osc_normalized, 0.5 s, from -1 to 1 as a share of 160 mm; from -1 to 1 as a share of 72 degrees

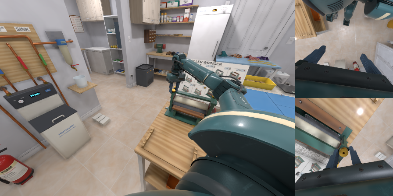R 450 -569 199, 0 0 -100, 38 92 0, 34. L 260 124 447, 0 0 -100, 0 100 0, 110. Base. Head -39 34. Camera 98 -55 543, 64 -51 -57, -62 -78 0

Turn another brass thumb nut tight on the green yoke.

[-0.001, 0.000, 0.003, 0.000, 0.000, 0.007, 0.62, 0.000, 0.000, 0.000, 0.000, 0.000, 0.000, -1.00, 0.000, 0.000, 0.000, 0.000, 0.000]
